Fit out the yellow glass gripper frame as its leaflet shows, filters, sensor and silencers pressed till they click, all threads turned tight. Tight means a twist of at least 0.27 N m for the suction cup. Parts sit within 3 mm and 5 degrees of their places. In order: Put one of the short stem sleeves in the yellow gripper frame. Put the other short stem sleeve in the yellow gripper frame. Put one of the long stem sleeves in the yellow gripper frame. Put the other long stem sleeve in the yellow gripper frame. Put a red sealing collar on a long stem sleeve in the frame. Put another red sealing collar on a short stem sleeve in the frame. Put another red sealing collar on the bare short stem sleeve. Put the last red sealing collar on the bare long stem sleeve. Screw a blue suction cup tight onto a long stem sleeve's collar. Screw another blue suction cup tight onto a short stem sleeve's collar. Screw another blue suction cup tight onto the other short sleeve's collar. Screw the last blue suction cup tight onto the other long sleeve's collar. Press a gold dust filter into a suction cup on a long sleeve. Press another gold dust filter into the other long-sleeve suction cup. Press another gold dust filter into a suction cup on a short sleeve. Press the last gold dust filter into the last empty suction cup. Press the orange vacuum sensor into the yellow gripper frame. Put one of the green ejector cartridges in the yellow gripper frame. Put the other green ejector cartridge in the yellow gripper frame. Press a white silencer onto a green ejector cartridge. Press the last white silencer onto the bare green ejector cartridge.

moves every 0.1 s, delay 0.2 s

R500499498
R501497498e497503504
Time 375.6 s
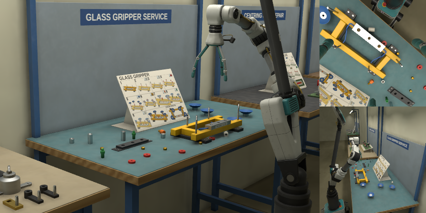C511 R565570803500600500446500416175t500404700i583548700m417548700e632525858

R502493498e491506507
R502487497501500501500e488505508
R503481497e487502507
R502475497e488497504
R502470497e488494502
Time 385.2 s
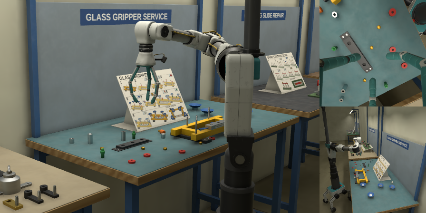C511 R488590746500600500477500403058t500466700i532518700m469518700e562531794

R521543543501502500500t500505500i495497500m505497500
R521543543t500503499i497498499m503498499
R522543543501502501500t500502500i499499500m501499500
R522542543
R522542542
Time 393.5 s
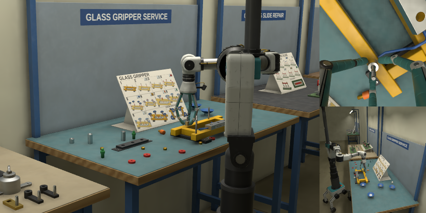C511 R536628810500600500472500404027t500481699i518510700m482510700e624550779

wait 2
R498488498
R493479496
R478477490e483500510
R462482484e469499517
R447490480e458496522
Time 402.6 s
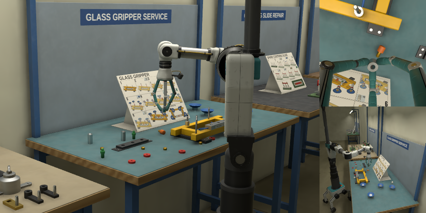C511 R511613816499600500416499446017t500485699i513508700m487507700e598546791

R561491529500512499500e536509484
R561491529500511500500t500506498i492494496m510496496e532511484
R560491528500511500500e530508484
R560492528500510499500e530496484
R560491529500509499500
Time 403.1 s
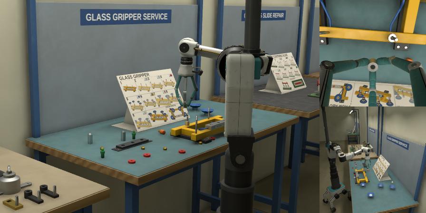C511 R537609829499600500407499462017t500485699i513507699m487507699e616551784

R558492528500508499500
R552493525500507500500m508495497e520484489
R540501518501505500500
R526507512501503499500
R513508505
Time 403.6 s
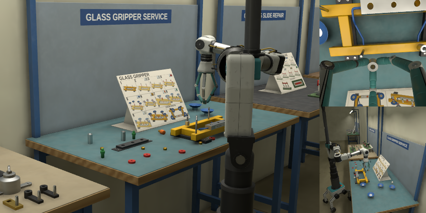C511 R562607841499600499403499474017t500485699i514507699m488508699e627549777

hold
R501501500
hold
hold
hold
hold
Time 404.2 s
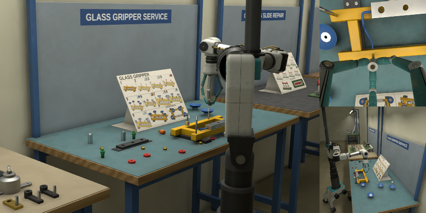C511 R567610843500600500403500476017t500485699i514507699m487507699e630547775

hold
R497499498i491495497
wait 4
R500503499
R500508499
R500514499
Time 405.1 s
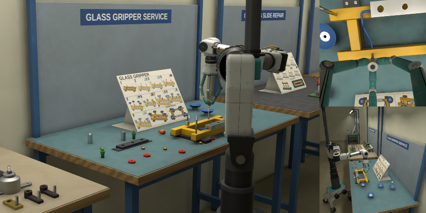C511 R566610843500600500403500476017t500485699i514507699m487507699e630546775

R500518499
R500525499
R500531499
R500532499
R500528499t500505499i493496498m506496498
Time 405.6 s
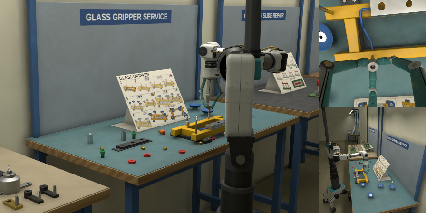C511 R566617843500600500403500476017t500485699i514507699m487507699e630547775

R500518499t500502499i498499499m502499499
Rt500499500i501500500m499500500e498508501
Rt500499500i501501500m499501500
R499499498t500498500i502501500m499501500
Rt500497500i502501500m498501500
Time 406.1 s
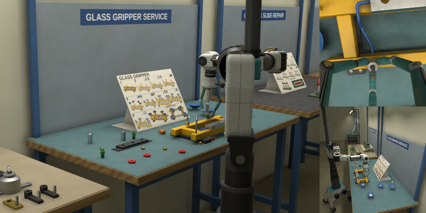C511 R566627843500600500403500476019t500484699i514508699m486508699e630548775

Rt500497500i502501500m498501500
Ri502501500m497501500
Rt500499500m498501500
Rt500499500
hold
hold
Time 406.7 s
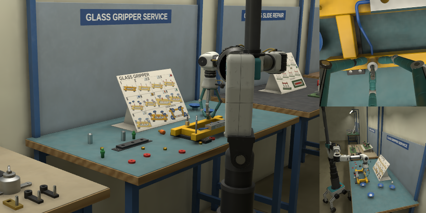C511 R566628843500600500403500476027t500480699i518510699m482510699e630548775

R500488499e498502501
R500476499e498501501
R499461498
R496451496
R484450489
R469457481500500500500e486495511
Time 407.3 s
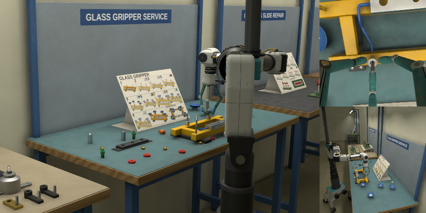C511 R566621843500600500403500476028t500479699i518510699m482510699e630548775

R455472473e480500513
R448487469t500498500i502502500m498502500
R444499466
R443505465i502501500m498501500
R443507465
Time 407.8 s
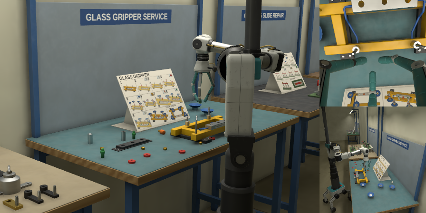C511 R553606836500600501403500476029t500479699i518510699m482510699e625546778

R443508466e467497518
R443508466e465498518
R444508466e462498517
R444508465e460496515
R444508465e457495514
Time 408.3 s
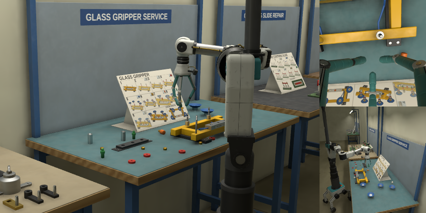C511 R528609822500600500403500476032t500478699i520511699m480511699e613544786

R444508465e455495512
R444508465
R444507466
R444507466
R445508466
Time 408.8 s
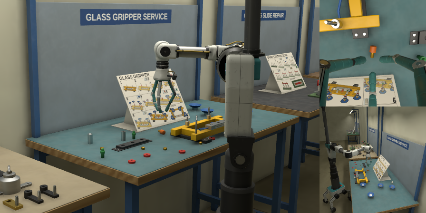C511 R503613807500600500403500476032t500478699i520511699m480511699e594542792

R445508465
R444508465e444497500
R444508466e442495497
R444507466
R445507466
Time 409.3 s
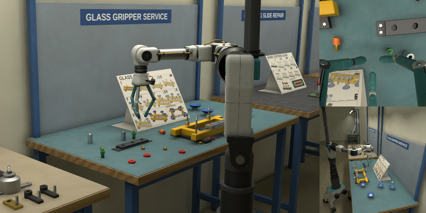C511 R478617793500600500403500476032t500478699i520511699m480511699e570541795

R445507465500501501500
R445508465
R445508465
R445508466e442501476
R447507467
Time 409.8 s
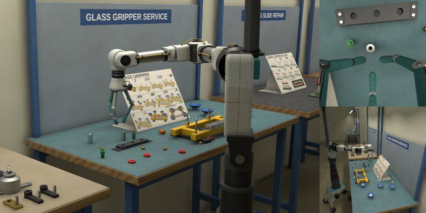C511 R453621780500600500403500477032t500478699i520511699m480511699e544540790

R452506470
R462505475
R471503481
R483501488
hold
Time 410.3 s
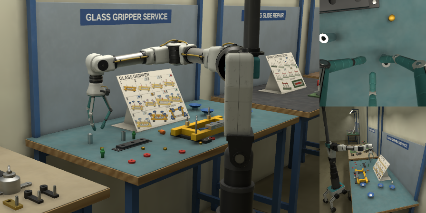C511 R430625767500600500403500477032t500478699i520511699m480511699e521541780

hold
hold
hold
hold
R502498499
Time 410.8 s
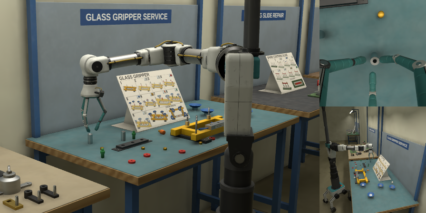C511 R425626764500600500403500477032t500478699i520511699m480511699e517541777

R503498499
hold
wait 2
R499504497
R498509496
R497514496500499499500
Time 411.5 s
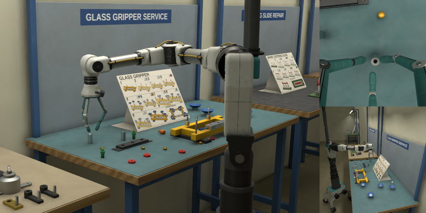C511 R426625764500600500403500477032t500478699i520511699m480511699e517541778

R498517497
R499517498
R501515498
R501510498
hold
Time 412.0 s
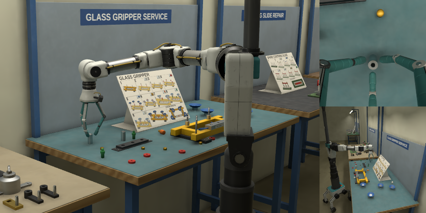C511 R425632763501600500403501476032t500478699i520511699m480511699e515544776

hold
Rt500502500i498499500m502499500
Rt500504500i496498500m504498500
Rt500504500i496498500m504498500
Rt500504500i496498500m504498500
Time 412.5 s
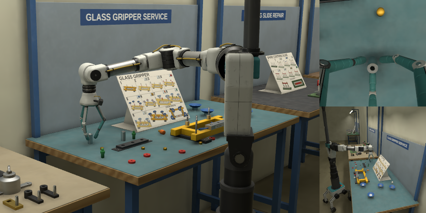C511 R425635763501600500403500476030t500479699i519511699m481511699e515545776

Rt500504500i496498500m504498500
Rt500504500i496498500m504498500
Rt500504500i496498500m504498500
Rt500501499i498499499m502499499
Rt500505498i493496497m507495497
Rt500506497i491495496m509494496
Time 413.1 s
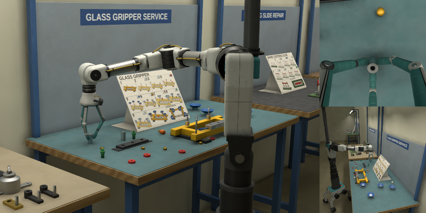C511 R425635763501600500403500476019t500484700i514508700m486508700e515545776

Rt500506498i492495497
Rm509496497
hold
hold
R501490499e499494500
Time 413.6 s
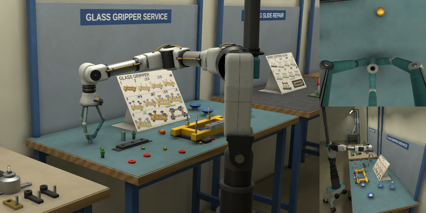C511 R425635763501600500403500476017t500485699i513507699m487507699e515545776

R501480499
R501468499
R502462499
R501464499
R501470499
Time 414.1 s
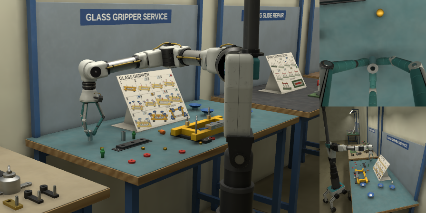C511 R425629763500600500403500476017t500485699i513507699m487508699e515542776

R501481499
hold
hold
hold
hold
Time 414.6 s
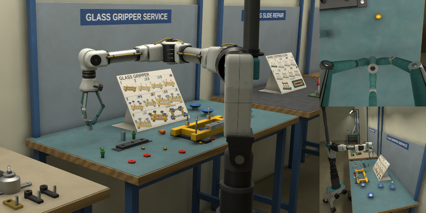C511 R425619763500600500403500476017t500485699i513507699m487508699e516539777

Rm508494497 B497498496
B487493484
B473487468
B461481454
B454477445
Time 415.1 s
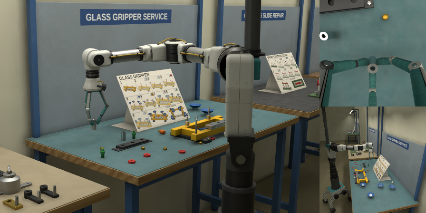C511 R432619769501600500402501479017t500485699i513507699m487507699e521539779

B451476442
B453479445
B461483454
R497496493501500500500 B473488468
B487495484
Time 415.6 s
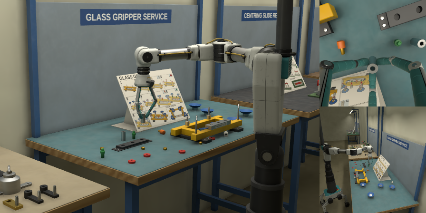C511 R488619804500600499400500500017t500485699i513507699m487507699e574539793

R496499495
hold
Rm509496497
hold
hold
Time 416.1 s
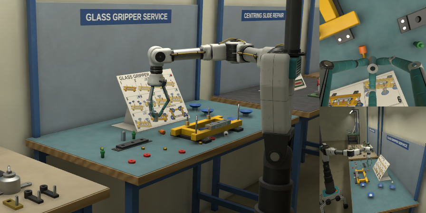C511 R498619806500600500400500504017t500485699i513507699m487507699e590539794

hold
hold
hold
hold
R511496502
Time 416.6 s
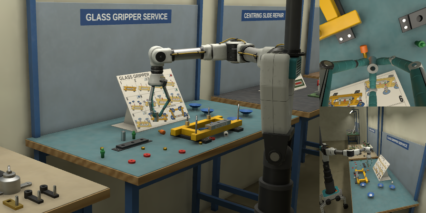C511 R499619808500600500400500504017t500485699i513507699m487508699e590539795

R523493506
R538490511
R549487514
R557486517
R561485518
R563484519
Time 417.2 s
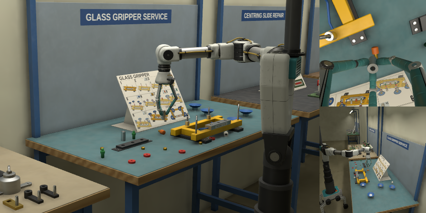C511 R509616811500600500400500504017t500485699i513507699m487508699e601538798

R563484519
R564484519
R564485519
R564484519
R563484519
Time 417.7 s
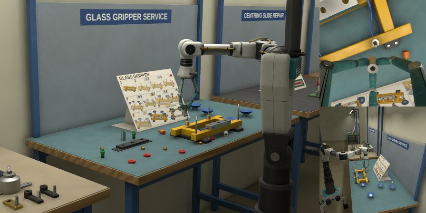C511 R536610819500600500400500504017t500485699i513507699m487508699e627538800

R563485519
R563485519
R564485518
R564484518
R564484519
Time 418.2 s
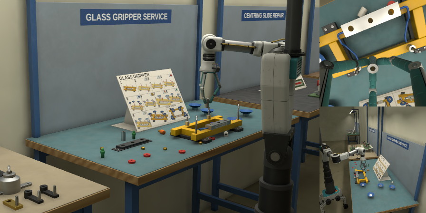C511 R564604828500600500400500504017t500485699i513507699m487508699e651540796

R563484519
R560485518
R555488516
R543497512
R528505508
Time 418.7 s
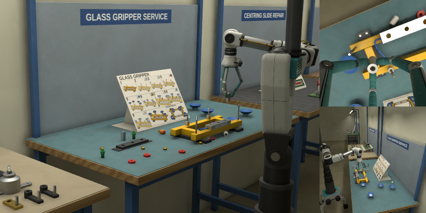C511 R592598836500600500400500504017t500485699i513507699m487508699e670541788

R514507503
hold
hold
Rt500505499m508494497
hold
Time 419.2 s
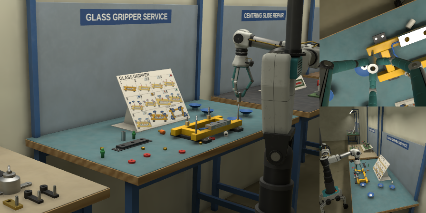C511 R604599840500600500400500504017t500485699i513507699m487508699e676541784

hold
R500503499501500500500
R500508499501500501500
R500510498
R501511498
